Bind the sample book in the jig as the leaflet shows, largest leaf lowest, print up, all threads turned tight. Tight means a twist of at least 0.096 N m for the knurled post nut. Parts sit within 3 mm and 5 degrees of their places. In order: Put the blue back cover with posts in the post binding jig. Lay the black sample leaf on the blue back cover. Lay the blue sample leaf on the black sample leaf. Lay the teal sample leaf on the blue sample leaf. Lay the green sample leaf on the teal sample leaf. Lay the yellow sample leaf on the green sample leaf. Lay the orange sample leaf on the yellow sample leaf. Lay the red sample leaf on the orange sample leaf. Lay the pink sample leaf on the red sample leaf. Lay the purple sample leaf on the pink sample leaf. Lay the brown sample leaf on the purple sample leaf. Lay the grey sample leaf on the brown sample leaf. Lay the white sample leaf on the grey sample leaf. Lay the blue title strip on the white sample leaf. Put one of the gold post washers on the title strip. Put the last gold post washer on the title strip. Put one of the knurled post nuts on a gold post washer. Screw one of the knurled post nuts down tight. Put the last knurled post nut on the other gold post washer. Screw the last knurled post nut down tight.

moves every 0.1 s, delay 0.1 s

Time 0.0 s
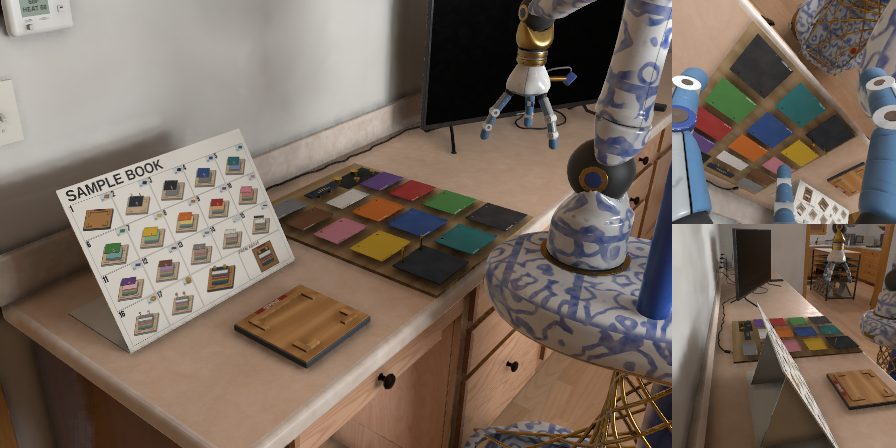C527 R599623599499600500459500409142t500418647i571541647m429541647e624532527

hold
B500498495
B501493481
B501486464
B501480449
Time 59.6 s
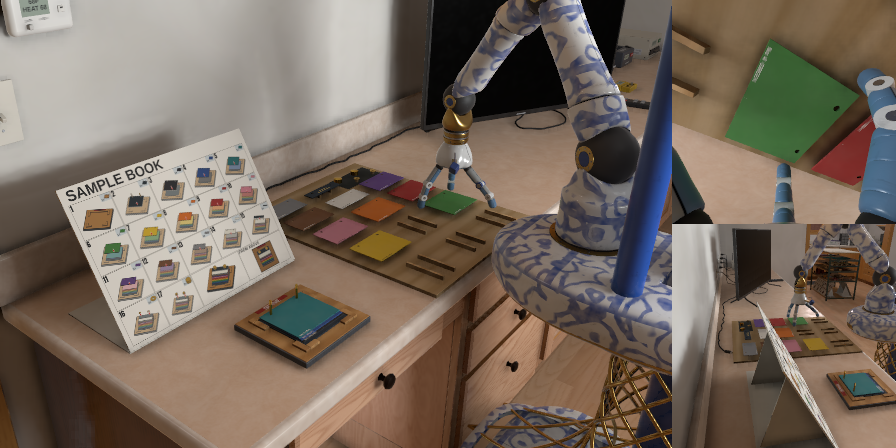C527 R570678632500600500423500564142t500388626i570540647m431540647e603551594

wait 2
Ri498499499m501500499
Ri489494503m511494503
Ri487493503m512493503
Ri487492503m512493503
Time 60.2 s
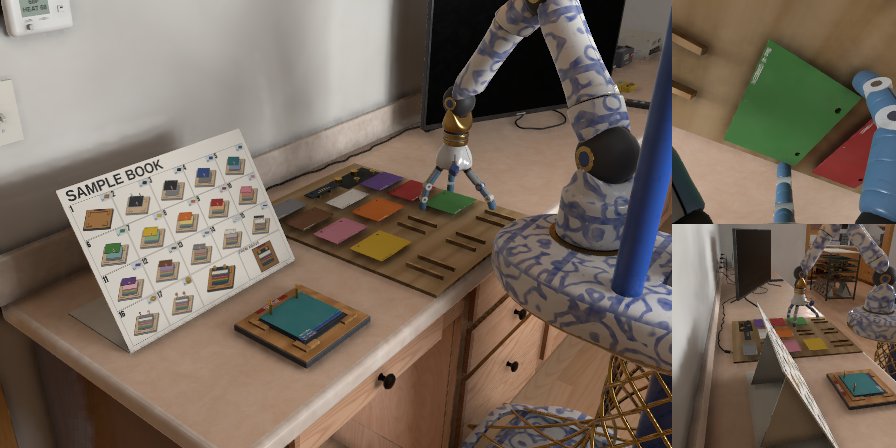C527 R570678632500600500423500564142t500388626i562536649m437536649e603551595

Ri486493502m511494502
Ri482492502m514494502
Ri480494502m514496502
Ri482496502
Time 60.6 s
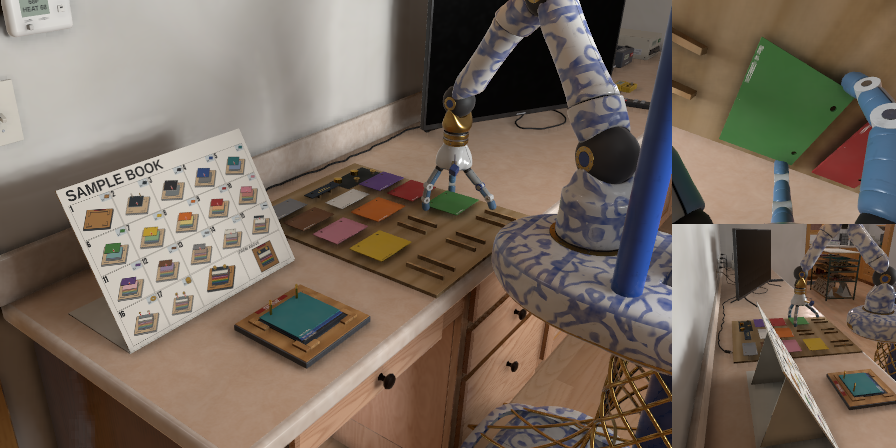C527 R570678632500600500423500564142t500388626i560530649m437532649e603551595

Ri483498502m515498502
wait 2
R500494500
R500488500
R500481500
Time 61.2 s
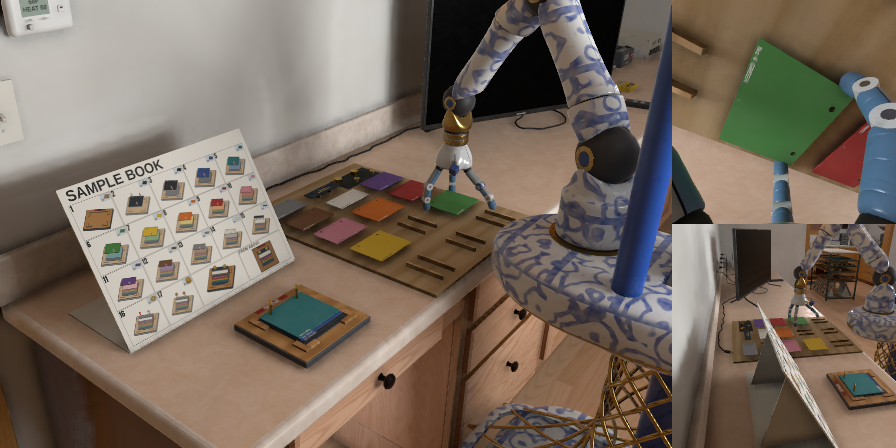C527 R570677632500600500423500564142t500388626i559530649m437532649e604550593

R501477500
R501477500
R500480500
R499488500
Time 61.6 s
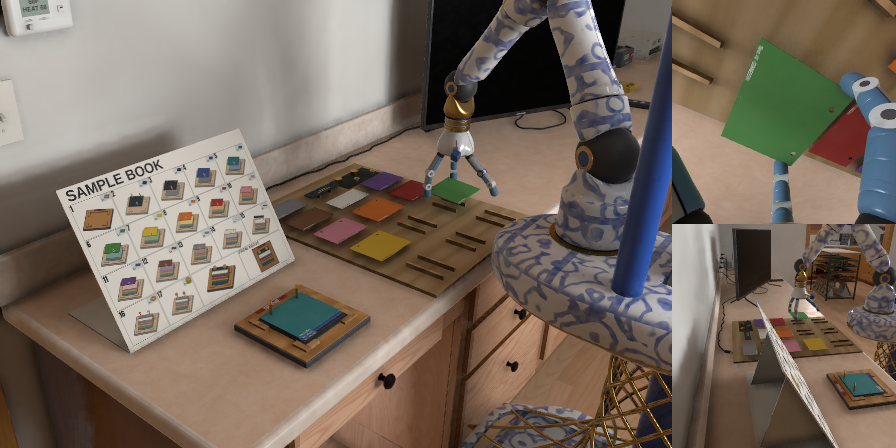C527 R570668632500600501423499564142t500388626i559530649m437532649e606546589

R500496500
hold
hold
R493500490
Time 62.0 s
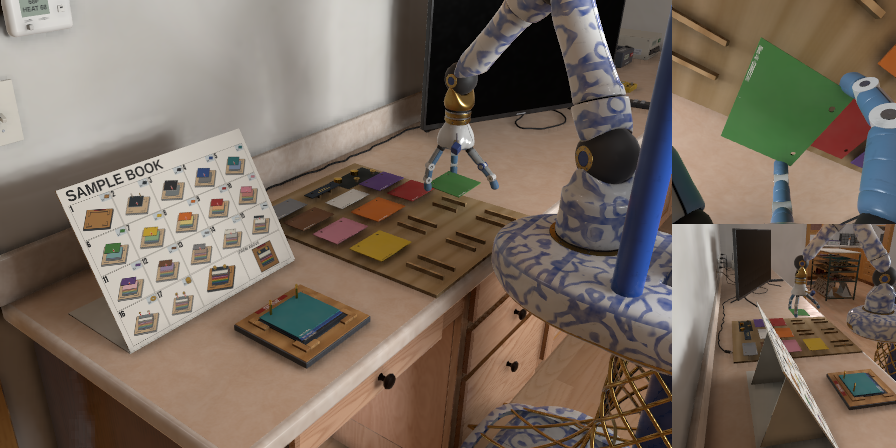C527 R570665632500600500423500564142t500388626i559530649m437532649e607545587

R484500478e495498493
R477499468500500499500
R473498462
R470499458499500500500
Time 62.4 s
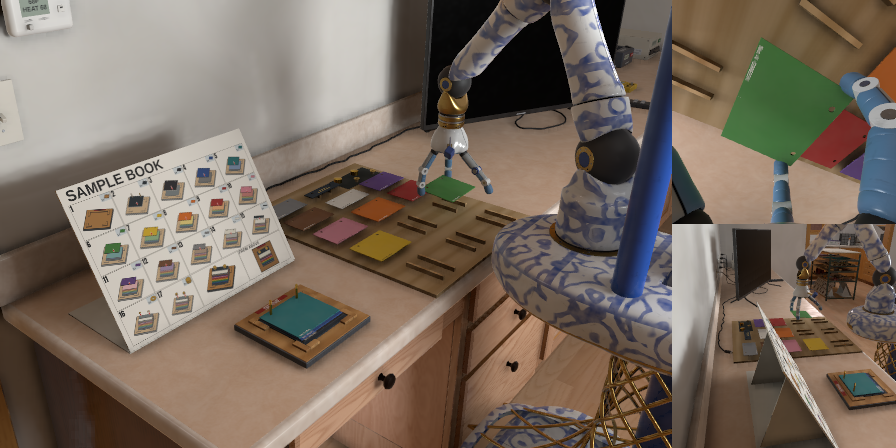C527 R564665624500600500423500564142t500388626i559530649m437532649e604544584

R469499457
R469499458499500500500
R469499457
R470499457499500500500
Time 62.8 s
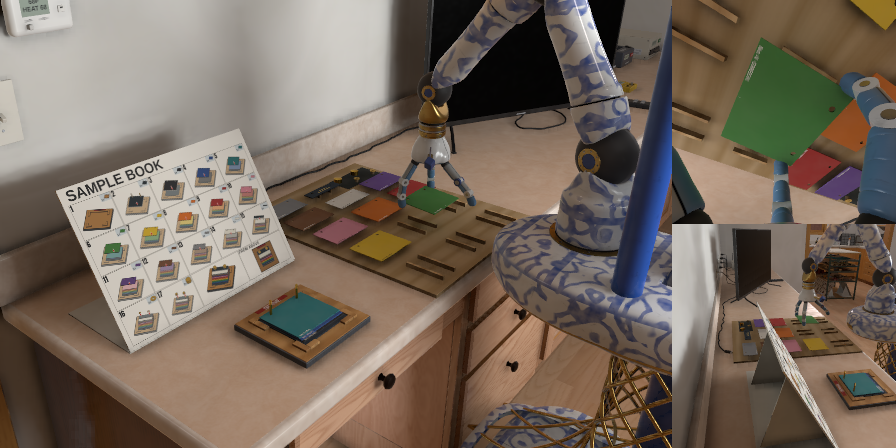C527 R549665603501600500424501564142t500388626i559530649m437532649e596543576

R469499457
R469499457499500500500
R469499457
R470499458
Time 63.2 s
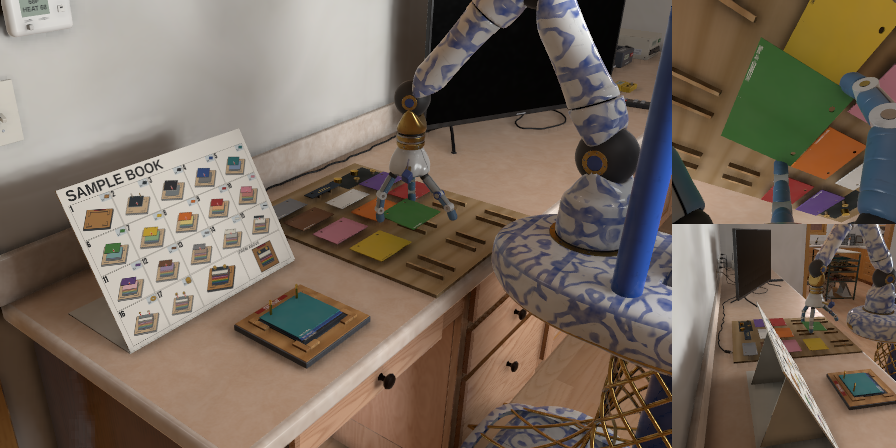C527 R537664586502600499424502564142t500388626i559530649m437532649e590543571

R470499458499500500500
R469499458
R469499457e480509490
R470499457
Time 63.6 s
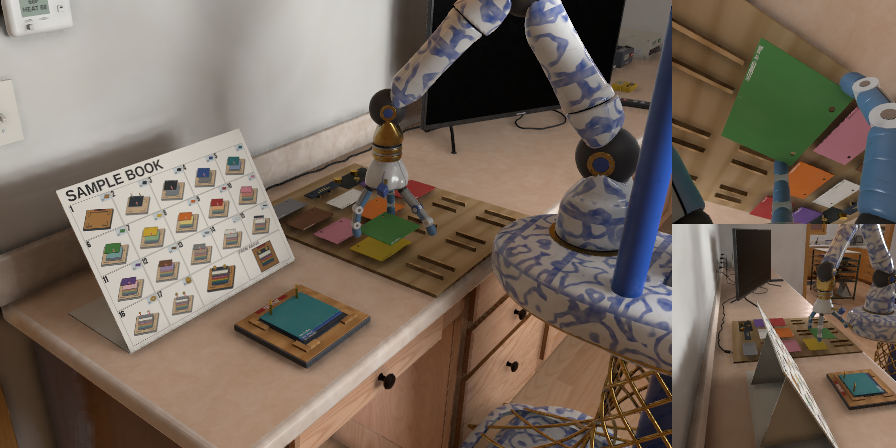C527 R522664566502600499424503565142t500388626i559530649m437532649e579547564

R469499458
R469499458499500500500
R470499458
R470499458
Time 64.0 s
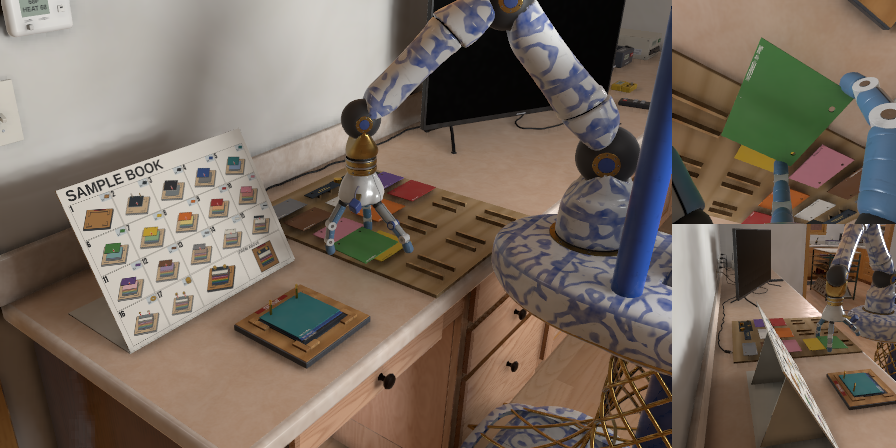C527 R510664549503600498424503565142t500388626i559530649m437532649e572551560

R470499457
R470499458
R470500458
R469501457
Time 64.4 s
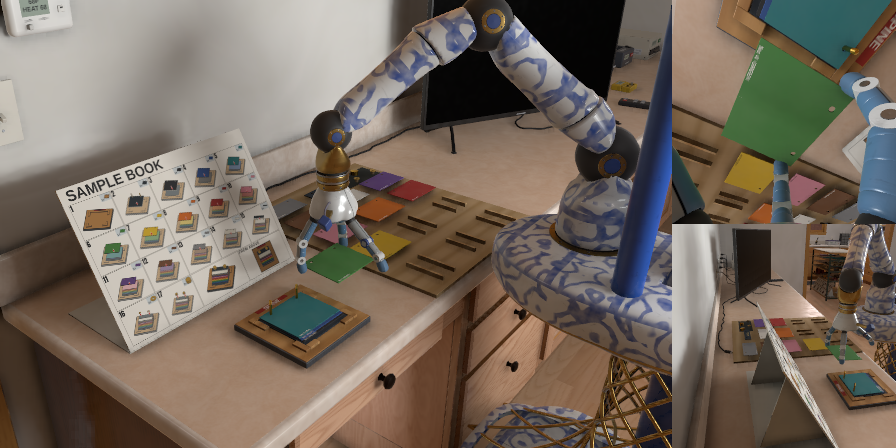C527 R495663529503600498424504565142t500388626i559530649m437532649e559561548

R470502459499501500500
R475504466
R482507474500500501500
R489507484
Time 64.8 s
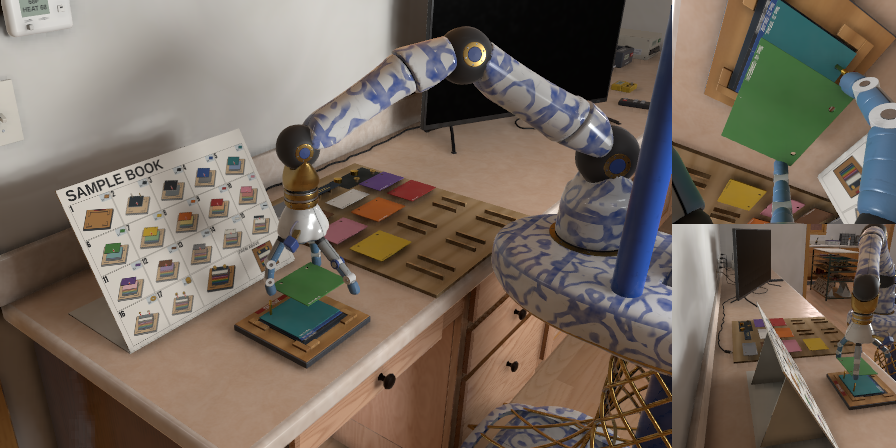C527 R483665512504600497424505565142t500388626i559530649m437532649e551573539

R494507493
R498506498
R500505499
R500504500
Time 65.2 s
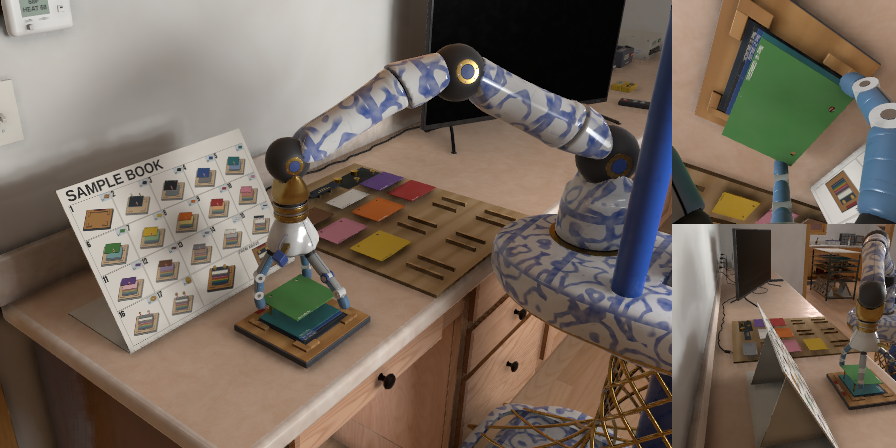C527 R481667509503600497424504565142t500388626i559530649m437532649e550576537

R500503501
R500503501
R500503500
hold
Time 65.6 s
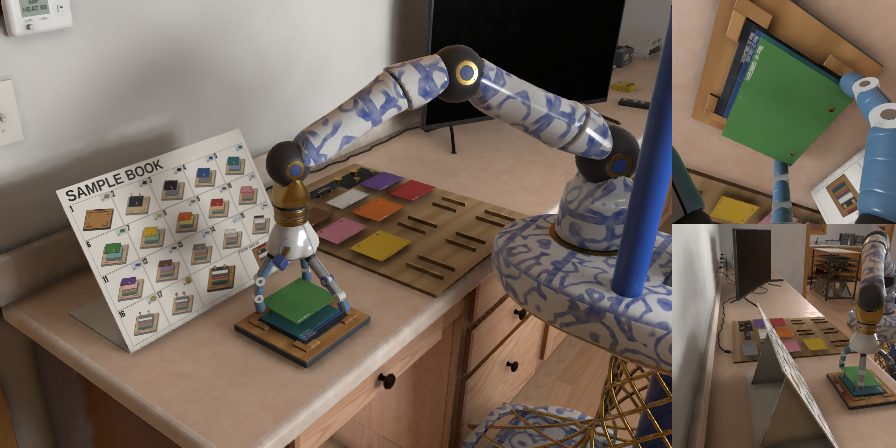C527 R480669509503600497424504565142t500388626i559530649m437532649e549577537

hold
hold
R501501500
R501503500
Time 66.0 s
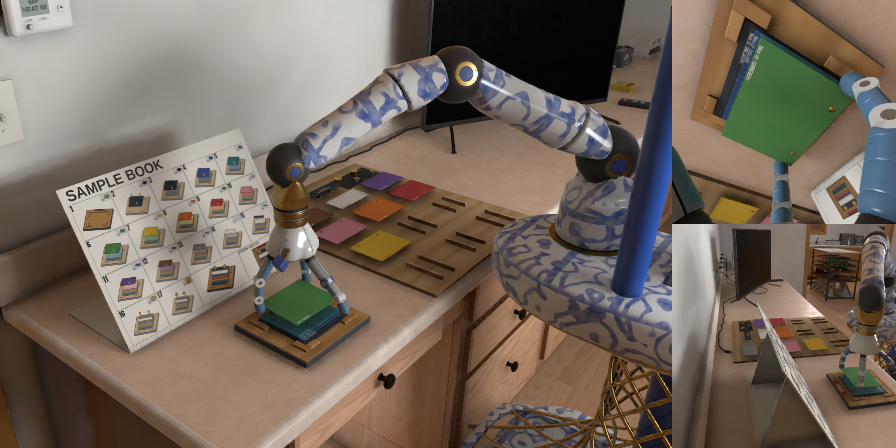C527 R481670509503600497424504565142t500388626i559530649m437532649e549577537

R500504500
R500503500
R500502500
R501502500
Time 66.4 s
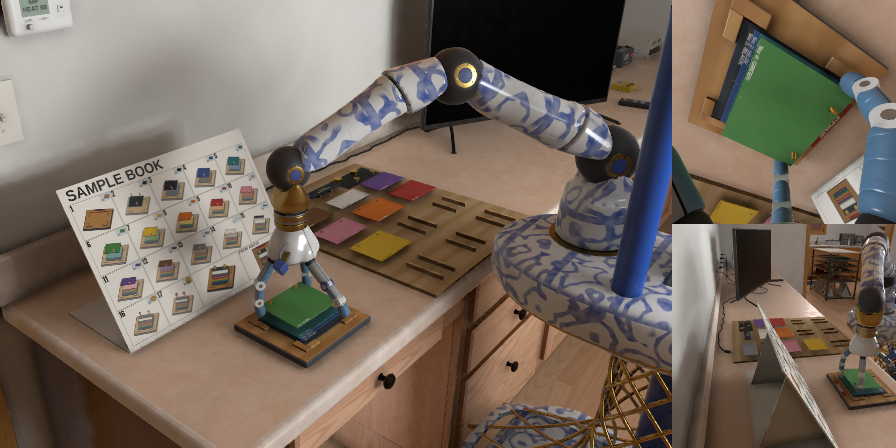C527 R481671509503600497424504565142t500388626i559530649m437532649e549577537

hold
R500500500
hold
hold
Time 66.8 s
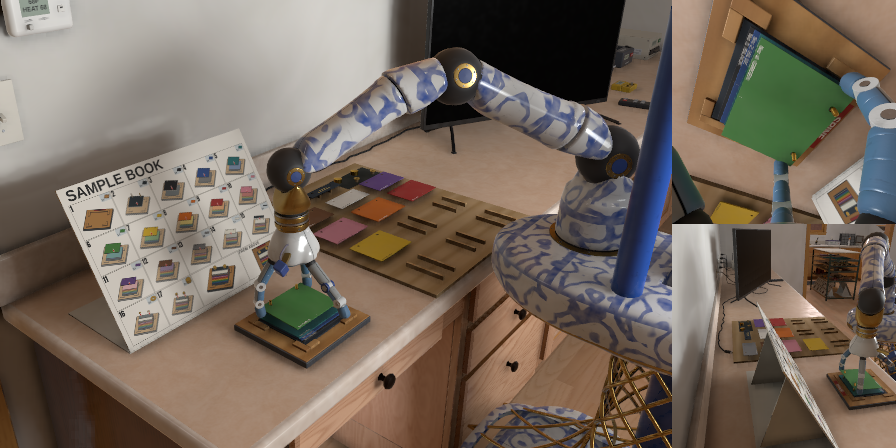C527 R481672509503600497424504565142t500388626i559530649m437532649e549577537

R500501500
R500503500
R500504500
R500503500
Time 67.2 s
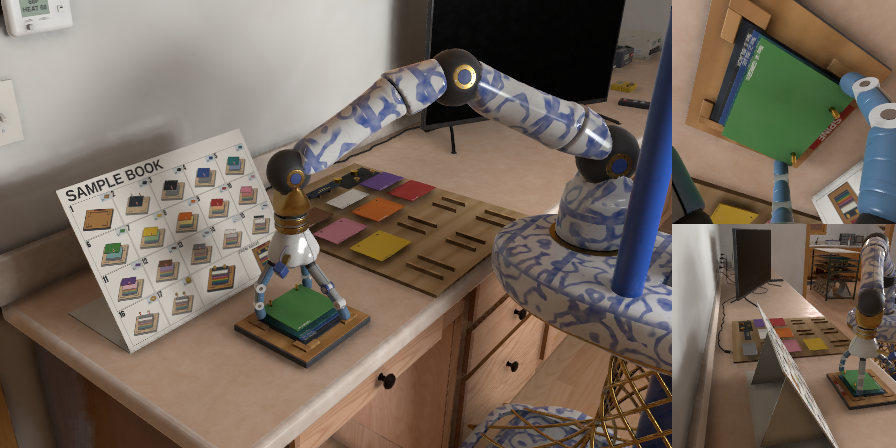C527 R481673509503600497424504565142t500388626i559530649m437532649e548578537

R500503500
R500503500
R500502500
hold
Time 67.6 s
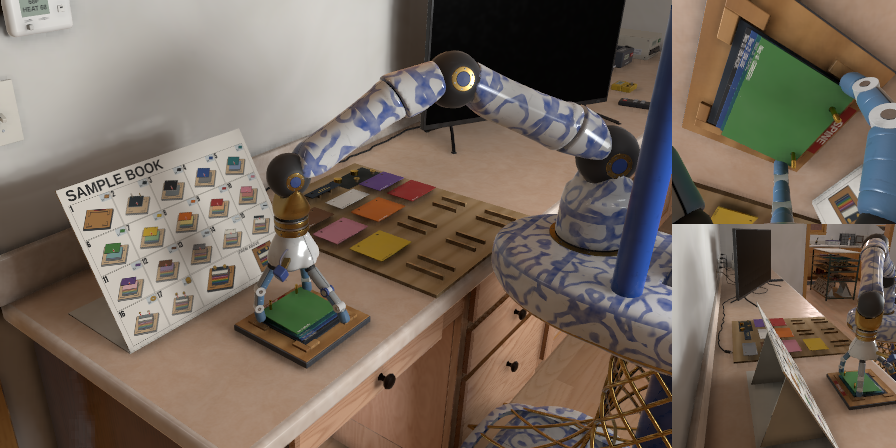C527 R480674509503600497424504565142t500388626i559530649m437532649e548579537

hold
Ri504503500m498501501
Ri501500502m500500502
Ri499499502m503498503
Ri499499502m501499502
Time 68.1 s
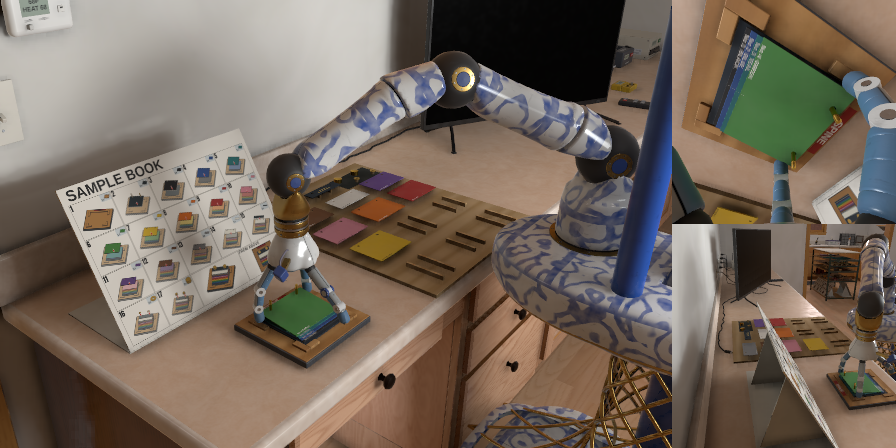C527 R480674509503600497424504565142t500388626i562532650m435533649e548579537

Ri503502500m498502500
Ri506504499m492506497
Ri509506497
Ri506506497m496504497
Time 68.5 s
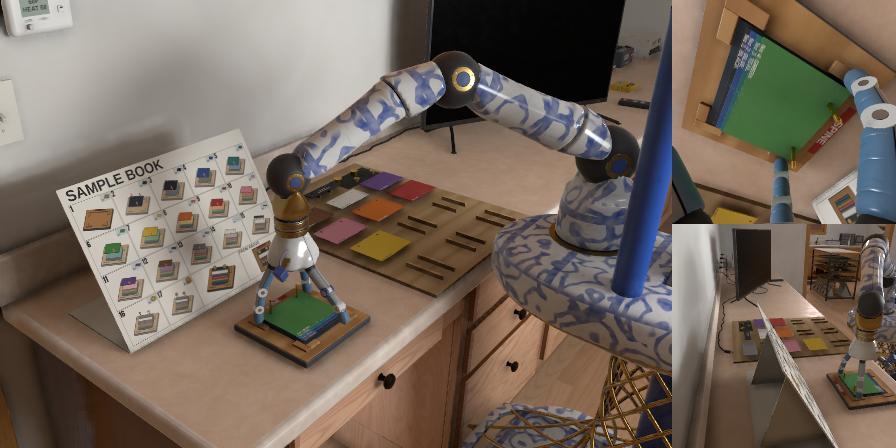C527 R480674509503600497424504565142t500388626i565533651m433534650e548579537

Rm500503498
Ri500503498
Rm501502499
hold
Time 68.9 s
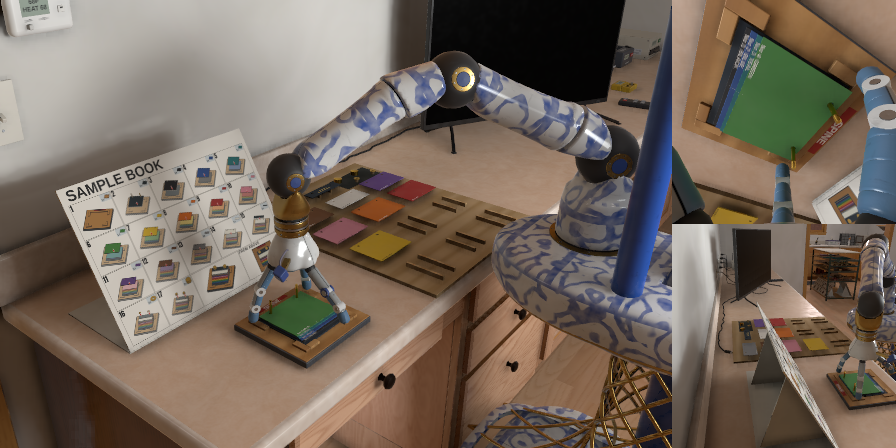C527 R480674509503600497424504565142t500388626i569539648m430539647e548579537

hold
R500496500
R500492500500499501500
R501485500501499501500
R501479500502500501500
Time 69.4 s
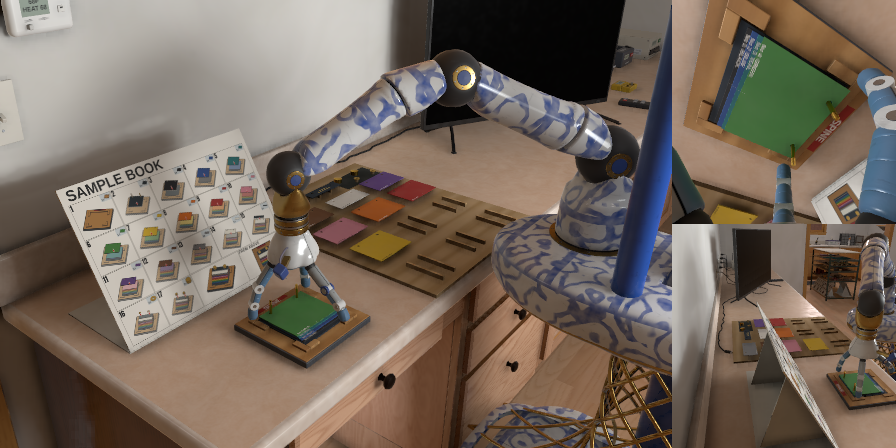C527 R480673509502600497424504565142t500388626i570540647m431540647e549578537

R503479499502500502500
R505483498501499502500e507487502
R504490498
hold
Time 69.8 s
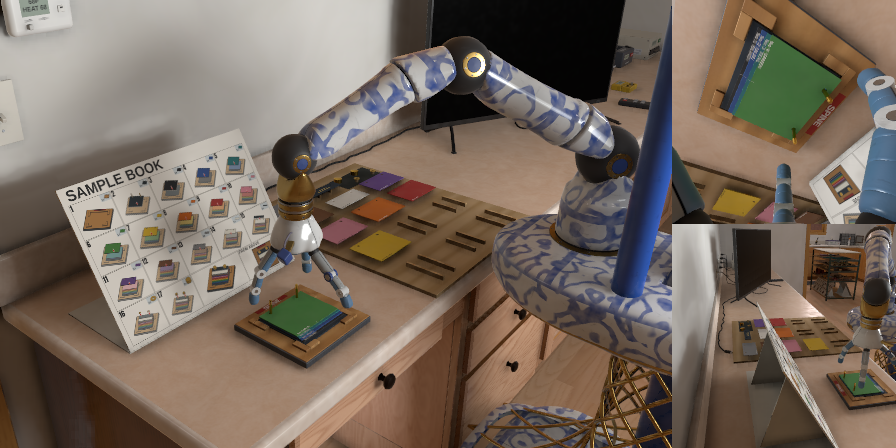C527 R482664508500600500423500564142t500388626i570540647m431540647e552572537

hold
hold
R507500511
R515501524
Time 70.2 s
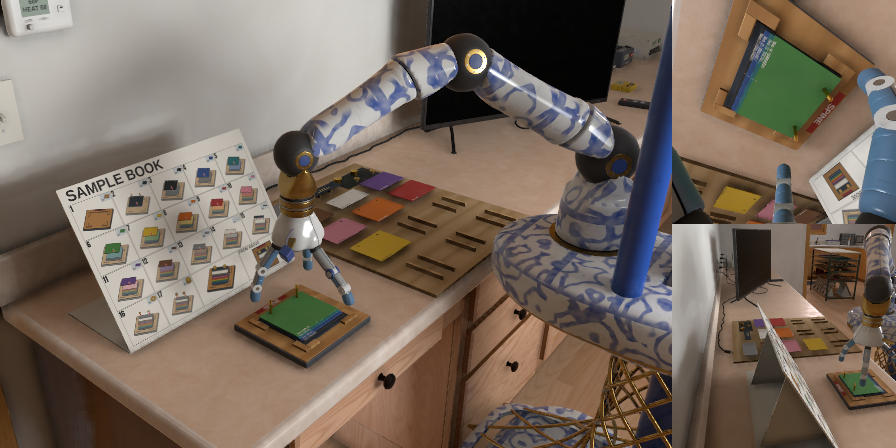C527 R482664508500600500423500564142t500388626i570540647m431540647e552571537

R521501535
R525502541
R527502545
R528502545
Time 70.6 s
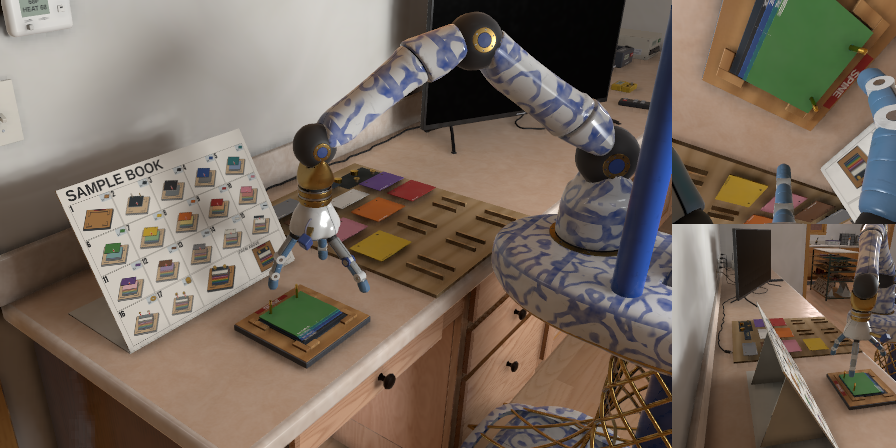C527 R490665522499600500423500564142t500388626i570540647m431540647e558562545

R528502546
R528502547
R527503546
R528503546
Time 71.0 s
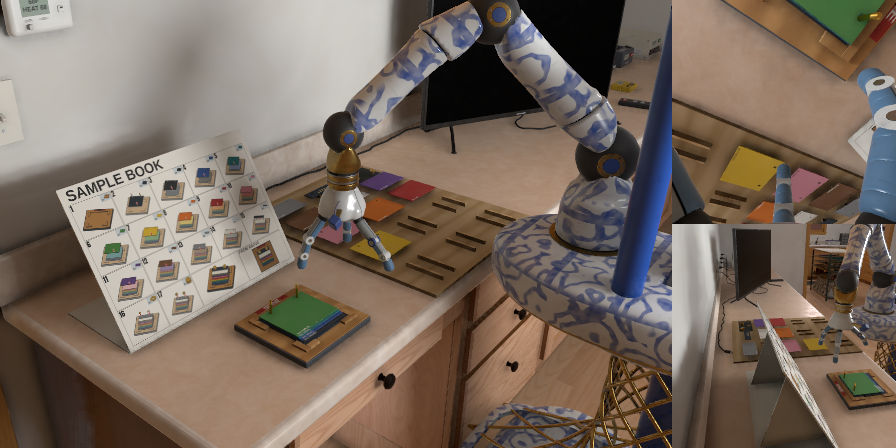C527 R504666544499600500423500564142t500388626i570540647m431540647e569553557

R528502545
R528502546e518492522
R526502543
R523502538
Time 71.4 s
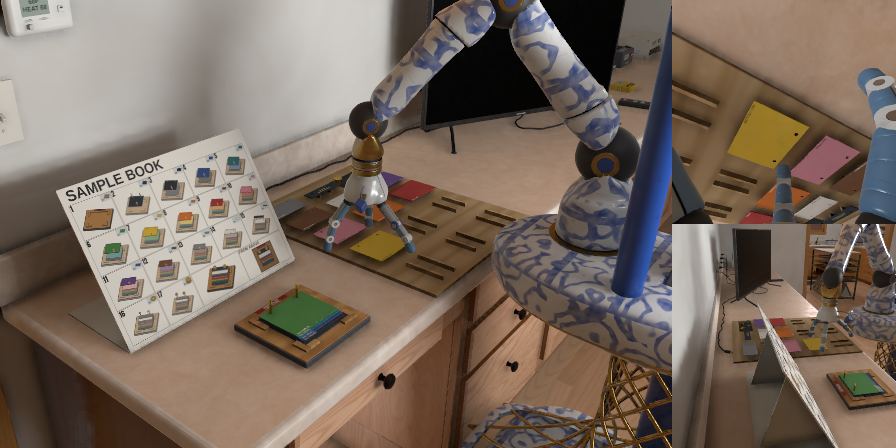C527 R515667562499600500423500564142t500388626i570540647m431540647e575550564

R518502529
R512502520
R506500511
hold
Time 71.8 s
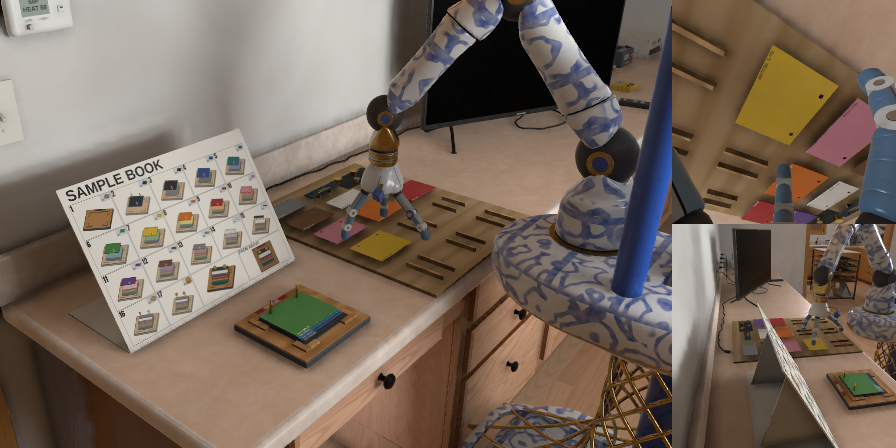C527 R523668575500600500423500564142t500388626i570540647m431540647e580548569

hold
R500500500
R500502500
R501510499
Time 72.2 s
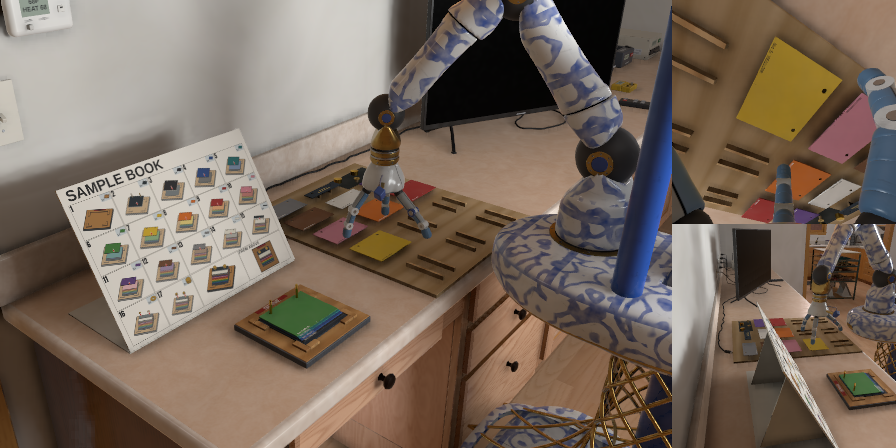C527 R524668576500600500423500564142t500388626i570540647m431540647e581548570

R502518498
R502520498
R501516499
R500512500
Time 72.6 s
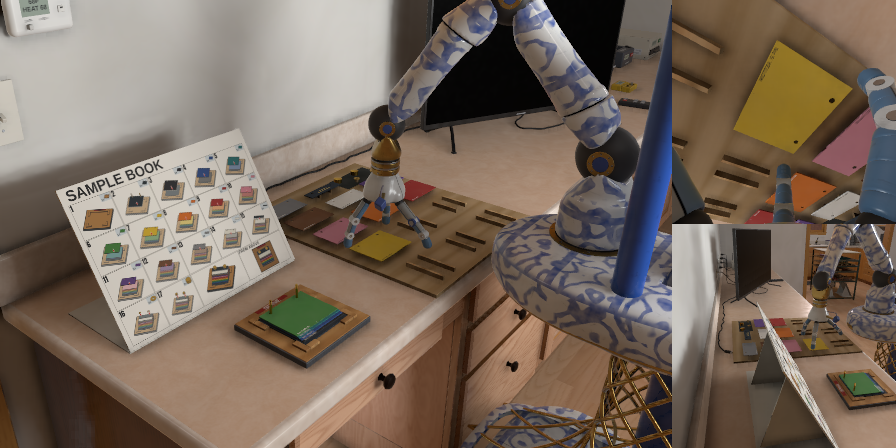C527 R524675575500600500423500564142t500388626i570540647m431540647e576551571

R500508500
R500505500
hold
hold
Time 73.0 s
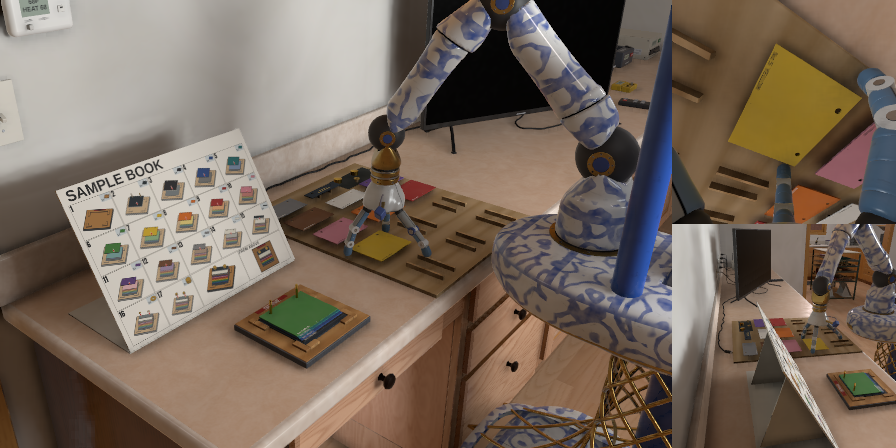C527 R524678575500600500423500564142t500388626i570540647m431540647e575552571

R500499500
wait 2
Ri494497501m506497501
Ri487493504m513493504
Ri487493503m513493503
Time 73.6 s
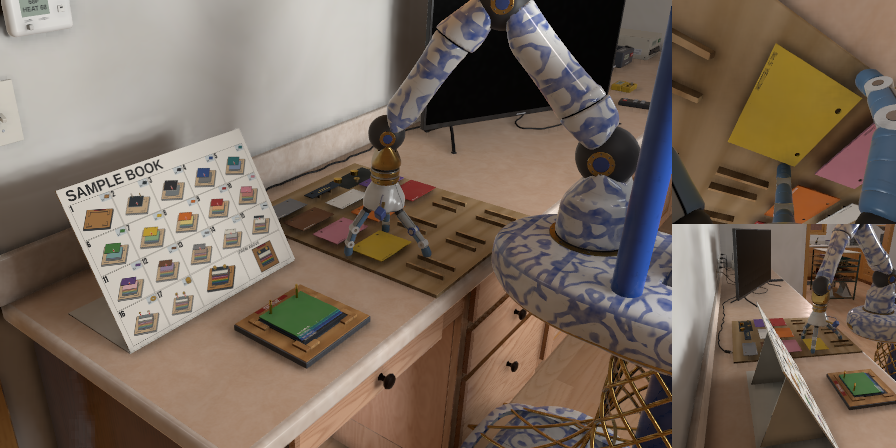C527 R524678575500600500423500564142t500388626i564537648m436537648e575552571

Ri489494502m511494502
Ri486494502m513494502
Ri485496502m514495502
Ri486497502m514497502
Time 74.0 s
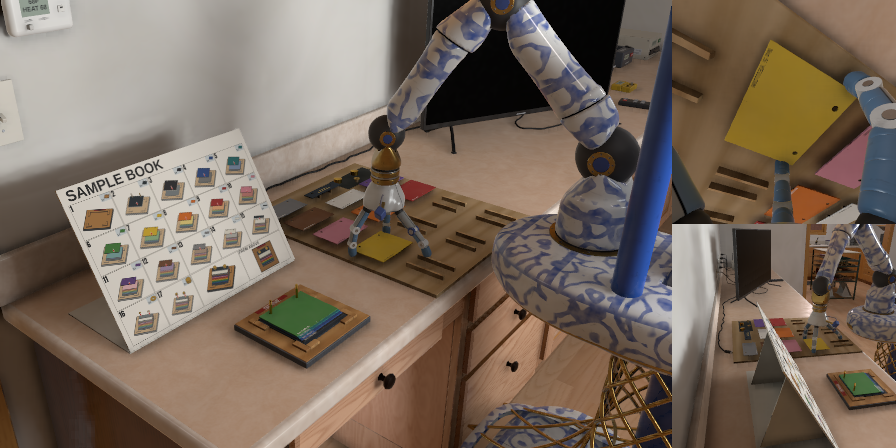C527 R524678575500600500423500564142t500388626i561532649m438532649e575552571

hold
hold
R500494500
R500487500
R500481500
